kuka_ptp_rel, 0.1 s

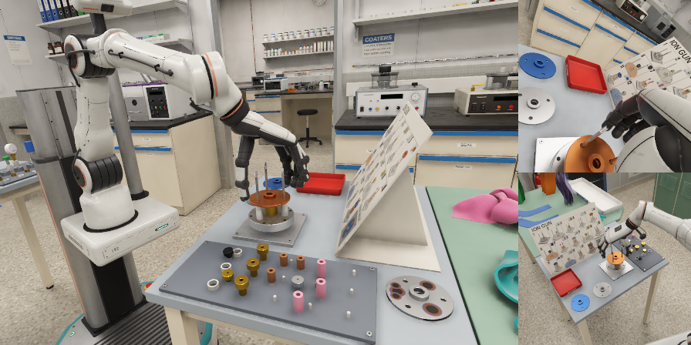R joints -5 15 91 17 75 -104, 617 178 107, 2 -1 -100, 28 96 0, 110, tips 21 1 177, 30 132 178, 6 132 178, -18 133 172, -39 132 153. Torso joints 378. Base. Camera 1050 -327 373, -64 70 -33, 75 65 -7

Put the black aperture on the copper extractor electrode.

PTP_REL {A1 -0.03, A2 -0.32, A3 -2.14, A4 -1.51, A5 2.45, A6 0.74}
